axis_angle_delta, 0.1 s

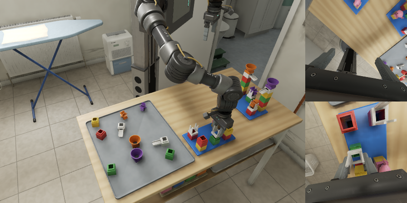R 559 -372 102, 1 0 -100, -85 52 -1, 38. L 317 -12 412, 0 0 -100, 0 -100 0, 110. Base. Camera 657 -1144 953, -39 62 -68, 85 53 1

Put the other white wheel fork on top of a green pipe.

right position: -0.1 0.0 -1.7; gripper: 2.9
left position: 0.0 0.0 0.0
base: 0.0 0.0 0.0
